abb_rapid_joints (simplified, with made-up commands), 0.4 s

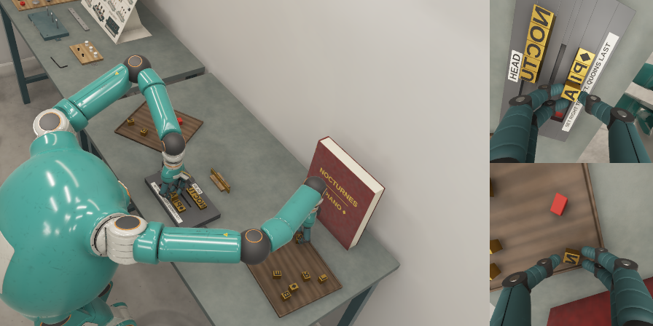R joints 101 67 -75 63 96 -88 -48, 620 -367 44, 0 0 -100, 39 92 0, 31, tips 0 -25 145, 12 23 147, -12 24 147. L joints 128 41 -91 119 -78 72 -61, 350 -7 53, 0 0 -100, -96 -30 0, 15, tips 0 17 145, 12 -19 147, -12 -11 144. Torso joints 412. Base. Camera -229 -929 1336, 49 51 -71, 79 -59 12
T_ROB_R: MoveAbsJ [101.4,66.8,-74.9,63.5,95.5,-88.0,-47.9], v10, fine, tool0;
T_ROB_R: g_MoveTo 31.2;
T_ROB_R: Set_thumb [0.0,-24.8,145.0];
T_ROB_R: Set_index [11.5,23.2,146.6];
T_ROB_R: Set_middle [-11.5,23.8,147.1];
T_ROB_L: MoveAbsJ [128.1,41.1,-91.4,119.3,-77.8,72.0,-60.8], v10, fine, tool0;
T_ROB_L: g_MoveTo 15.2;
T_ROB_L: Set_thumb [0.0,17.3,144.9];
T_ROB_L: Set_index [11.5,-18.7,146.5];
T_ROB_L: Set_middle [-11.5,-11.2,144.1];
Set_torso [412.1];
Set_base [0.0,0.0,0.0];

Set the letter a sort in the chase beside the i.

T_ROB_R: MoveAbsJ [100.2,66.5,-74.8,63.7,95.2,-86.8,-47.7], v40, fine, tool0;
T_ROB_R: g_MoveTo 31.0;
T_ROB_R: Set_thumb [0.0,-24.2,145.0];
T_ROB_R: Set_index [11.5,23.5,146.6];
T_ROB_R: Set_middle [-11.5,23.9,147.0];
T_ROB_L: MoveAbsJ [127.0,39.9,-92.1,118.8,-79.4,71.3,-60.2], v40, fine, tool0;
T_ROB_L: g_MoveTo 0.6;
T_ROB_L: Set_thumb [0.0,12.2,143.2];
T_ROB_L: Set_index [11.5,-9.9,143.6];
Set_base [0.0,0.1,0.0];
